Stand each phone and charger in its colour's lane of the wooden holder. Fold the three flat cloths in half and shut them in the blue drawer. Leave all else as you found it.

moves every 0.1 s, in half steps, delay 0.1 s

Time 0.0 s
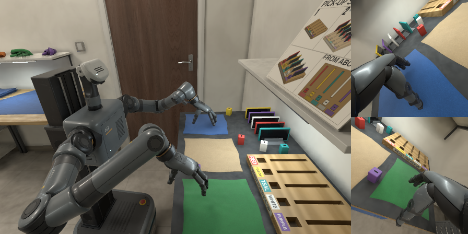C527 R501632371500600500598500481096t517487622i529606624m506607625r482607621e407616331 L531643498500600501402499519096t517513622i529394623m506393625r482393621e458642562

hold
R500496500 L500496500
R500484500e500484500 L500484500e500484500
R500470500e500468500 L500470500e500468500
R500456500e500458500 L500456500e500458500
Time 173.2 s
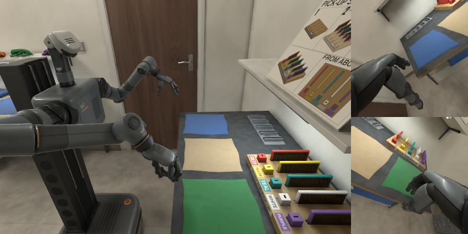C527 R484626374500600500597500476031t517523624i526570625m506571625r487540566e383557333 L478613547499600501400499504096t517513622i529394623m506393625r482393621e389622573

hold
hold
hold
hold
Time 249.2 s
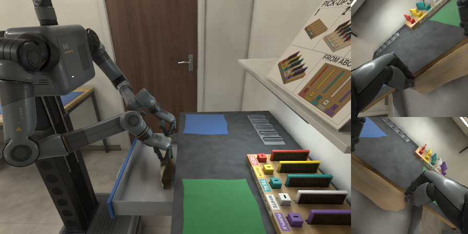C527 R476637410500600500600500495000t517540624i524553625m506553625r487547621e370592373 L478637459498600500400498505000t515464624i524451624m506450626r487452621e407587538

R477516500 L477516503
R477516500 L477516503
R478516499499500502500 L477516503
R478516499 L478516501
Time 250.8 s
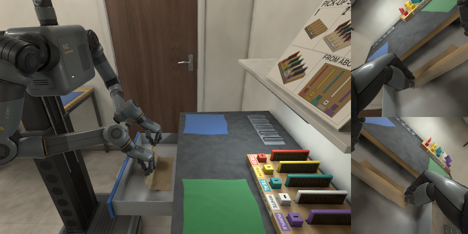C527 R457650411499600500600501495000t517540624i524553625m506553625r487547621e354589374 L460650460498600500400498505000t515463624i524451624m506450626r487452621e395589541

R475512499 L477514503
R475514499 L477514503
R475514499 L475514504
R477514500 L475512504e492498507
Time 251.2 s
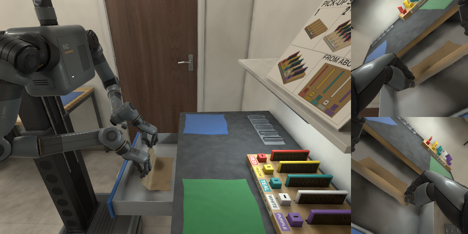C527 R451653411499600500600501495000t517540624i524553625m506553625r487547621e348587375 L454653461498600499400498505000t515463624i524451624m506450626r487452621e391590542

R477512500 L476514502
R477512500 L477514503
R478512499 L475514504
R475514499e483490497 L475514504
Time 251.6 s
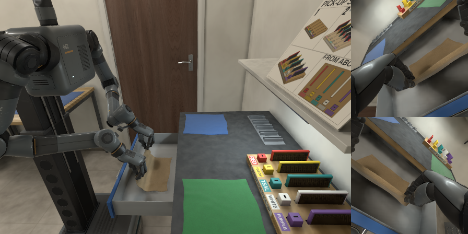C527 R446656412499600500600501495000t517540624i524553625m506553625r487547621e344586376 L449656461498600499400498505000t515463624i524451624m506450626r487452621e388590543

R478512499 L479512504
R482510499 L485510503
L492506502
hold
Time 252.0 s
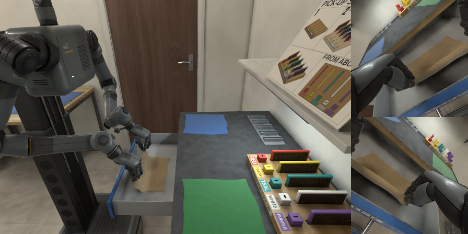C527 R443658412499600500600501495000t517540624i524553625m506553625r487547621e342584376 L445658461498600499400498505000t515463624i524451624m506450626r487452621e386590543

hold
hold
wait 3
R509504496 L511502502
R518506497 L518506501
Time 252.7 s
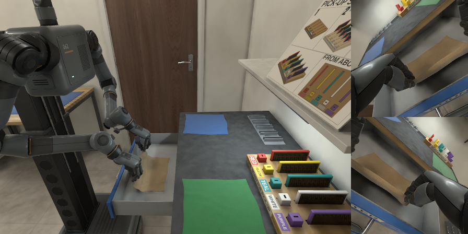C527 R443658412499600500600501495000t517540624i524553625m506553625r487547621e342585376 L446658461498600499400498505000t515463624i524451624m506450626r487452621e387590543

R523506497 L523506500503500499500
R524506495 L525506501
R523506497 L523506500
R523506497 L523506500
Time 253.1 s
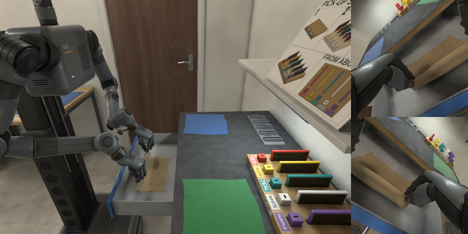C527 R448660412499600500600501495000t517540624i524553625m506553625r487547621e346587376 L451660460498600501400498505000t515463624i524451624m506450626r487452621e389590541

R523508497 L522506501
R523508497 L522508501
R521510496 L522510501
R521512496 L521512500e519500495
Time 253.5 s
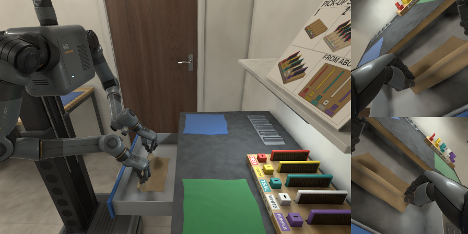C527 R452662411499600500600501495000t517540624i524553625m506553625r487547621e350589377 L455661460498600501400498505000t515463624i524451624m506450626r487452621e392591539

R518512497 L521512500
R518514497 L521514500
R518514497 L518514501
R517516498 L518516501
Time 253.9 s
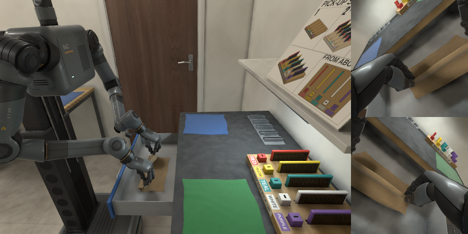C527 R456665411499600500600501495000t517540624i524553625m506553625r487547621e354590377 L459664460498600501400498505000t515463624i524451624m506450626r487452621e395591538

R517516498 L518516501
R515516497 L518516501
R514518496 L515518502
R513518498 L514518504
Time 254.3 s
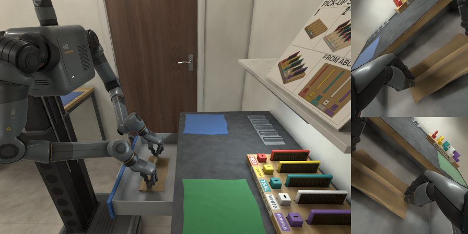C527 R459668411499600500600501495000t517540624i524553625m506553625r487547621e357592378 L462668460498600501400498505000t515463624i524451624m506450626r487452621e397591536

R511518497 L512518503
R508518498 L511518502
R506516497 L506518501
R504514498 L503516502
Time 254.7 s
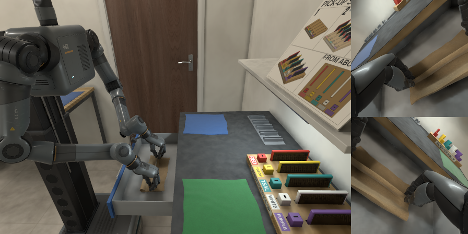C527 R461672411499600500600501495000t517540624i524553625m506553625r487547621e360593380 L464672460498600501400498505000t515463624i524451624m506450626r487452621e398592533

R502512497 L502512504
R501510498 L502510504
R501508498
hold
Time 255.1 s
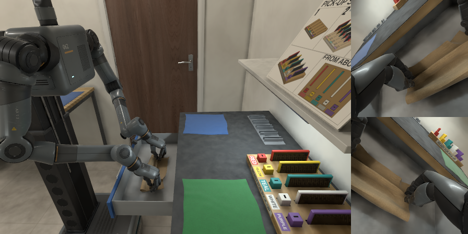C527 R461673411499600500600501495000t517540624i524553625m506553625r487547621e360593381 L464674460498600500400498505000t515463624i524451624m506449626r487452621e398592533

hold
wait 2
R502502497t505534482m500489494 L503500502i498520490m500513493
R505502496t503523489i499488494m500497496r499507501 L505500503t505474489i499509496m500505496r499494501
R506502497t501499497i501507499m500511499r499516501 L508502502t502498497i501491500m500488500r499484501
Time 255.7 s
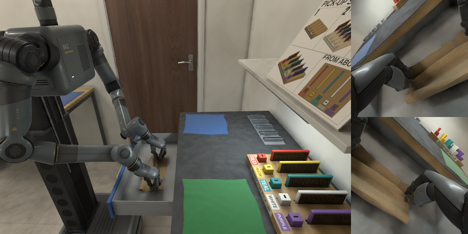C527 R461674411499600500600501495000t517540624i524553625m506553625r487547621e361593381 L465674460498600500400498505000t515463624i524451624m506449626r487452621e398592533

R506500497t500480500i502518500m500516500r498523500 L510502503t502516499i502480501m500476501r498476500
R506500497t500477500i502517500m500514500r499516499 L509500501t502520499i502477499m500480499r498479500
R507500500t500479501i502516500m500514500r499508499 L507498500i502480499m500483498r499489499
R507500500i501507500m500508500r499507499 L507500500t500508500i501491499m500489497r500495499
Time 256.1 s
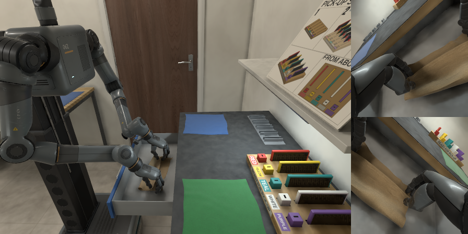C527 R463674411499600500600501495028t517524623i526570625m506568624r485569621e362593381 L466674460498600501400498505030t517477623i526431625m506429625r485429622e399592532

R507498500t500495500 L508500498t500501500i500498500m500495499
R506500501m500501500 L508500498m500501501
R506500501t500501500i500499500r500501500 L507500500t500496500i500499500m500498501r500501500
R506500501 L506500501t500492500i500501500m500499501
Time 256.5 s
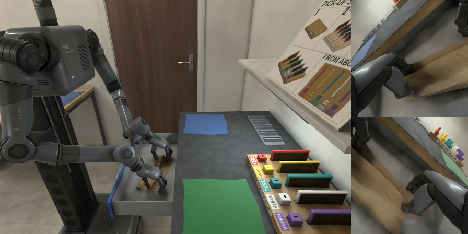C527 R464674411499600500600501495041t517517623i526574625m506574624r485574621e363594381 L468674460498600501400498505039t517481623i526426624m506423624r485426621e400592532

R505500499t500503500 L504500500t500488499i500503500m500499500
L503500499t501487498i500506500m500503500
Lt500506500i500500501m500505500r500499500
hold
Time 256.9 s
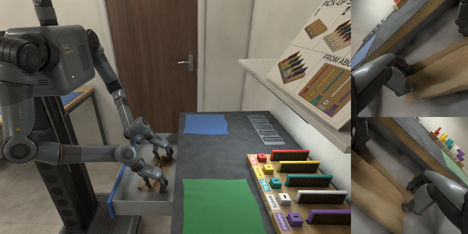C527 R465674410499600500600501495038t517520623i526574625m506574624r485574621e364594381 L469674460498600501400498505025t518468622i526430624m506423624r485427621e400592531

Li500497500
R502500501 Lt499505501
Rt499500501
hold
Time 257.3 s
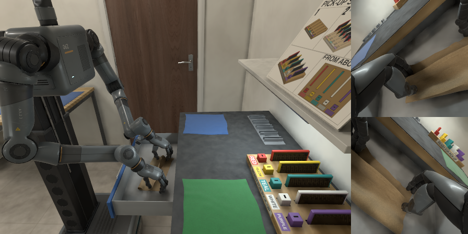C527 R465674411499600500600501495037t517520623i526574625m506574624r485574621e364594381 L469674460498600501400498505037t517480623i526427625m506427624r485426621e400592531

hold
hold
R498496499 L500496500
R497494501t500500499 L500492500
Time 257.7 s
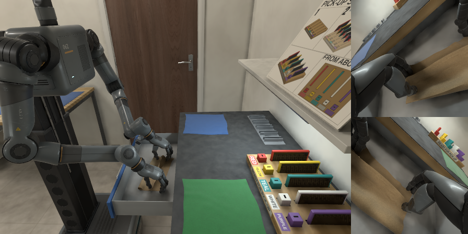C527 R465674411499600500600501495037t516520624i526574625m506574624r485574621e364594381 L469674460498600501400498505037t517480624i526427624m506427624r485426621e400592531

hold
R500498500 L500498500
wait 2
R497500501t500504500i499494499m500496500r500496500 Lt500494500i500504500m500504500r500505500
R496500500
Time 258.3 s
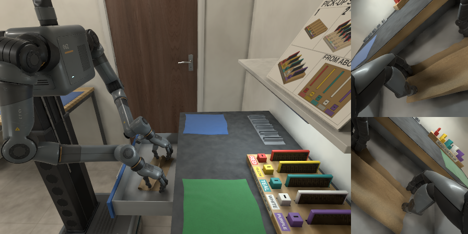C527 R465673411499600500600501495037t516520623i526574625m506574624r485574621e363594380 L469673460498600501400498505037t517480624i526427624m506427624r485426621e400592532

R495500501t500504500i500495500m500496500r500496500 Lt500494500i500504500m500504500
R495500501t500504500i500497500m500496500r500496500 Lt500495500i500504500m500504500r500505500
R493500500i500497500m500496500r500496500 Lt500496500i500504500m500504500r500504500
Rt500503500i500496500m500496500r500496500 Lt500496500i500504500m500504500r500504500
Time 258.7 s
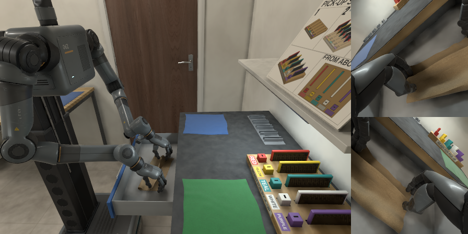C527 R464673411499600500600501495028t517524623i525568624m506569624r485569621e363593381 L469673460498600501400498505026t517474624i526431624m506431624r486432621e400592532

R496500500t500504500i500496500m500496500r500496500 Lt500495500i500504500m500504500r500505500
R496500500i500496500m500496500r500496500e497496494 Lt500495500i500504500m500504500
R493500500t500504500i500496500m500496500r500496500e497496494 Lt500495500i500504500m500504500r500505500
Rt500504500i500496500m500496500r500496500 Lt500495500i500504500m500504500r500505500
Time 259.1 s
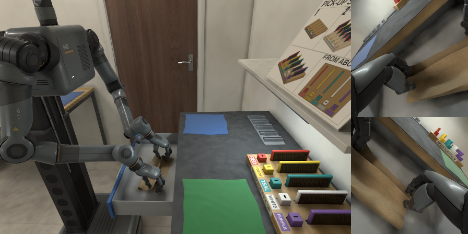C527 R463673411499600500600501495018t517529623i525563624m506564624r486564621e362593380 L469673460498600501400498505014t517467624i525437624m506437624r486438621e400592532

R495500501t500504500i500496500m500496500r500496500 Lt500495500i500504500m500504500r500505500
R496500500t500504500i500496500m500496500r500496500 Lt500495500i500504500m500504500r500505500
Rt500504500i500496500m500496500r500496500 Lt500495500i500505500m500504500r500505500
Rt500504500i500496500m500496500r500496500 Lt500495500i500505500m500505500r500505500
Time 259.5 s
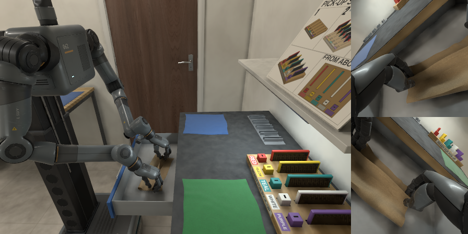C527 R462673411499600500600501495009t517533623i524558625m506559624r486559621e361593380 L469673460498600501400498505004t517462624i525441625m506442624r487444621e400592532

Rt500504500i500495500m500496500r500496500 Lt500495500i500505500m500505500r500505500
Rt500504500i500495500m500495500r500496500 Lt500494500i499505500m500505500r500505500
Rt500504500i500495500m500495500r500496500 Li499507499m500505500r500505500
Rt500504500i500495499m500495500r500496500 Lt500496499i499508499m500506500
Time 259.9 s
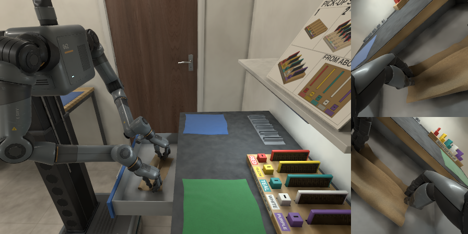C527 R462673411499600500600501495000t517537624i524553625m506554624r487554621e361593380 L469673460498600501400498505000t516460625i524444626m506446625r487450621e400592532

Rt500505500i500495499m500495500r500495500 Lm500507499
Rt500504500m500497500r500495500 Lt502481494i499511496m500505497
Rt502515495i499490497m500495498 Lt504467487i499516493m500507495
Rt503529488i499482493m500491495 Lt506457480i498522489m500510493
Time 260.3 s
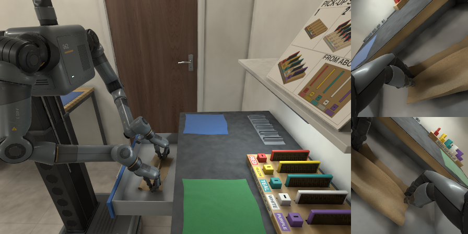C527 R462673411499600500600501495000t517537625i524552625m506552626r487549621e361593380 L469673460498600501400498505000t516461625i524447626m506448626r487452621e400592532

Rt505538481i498477489m500488493
Lm500511494
Rt505536482 Li498523489
hold
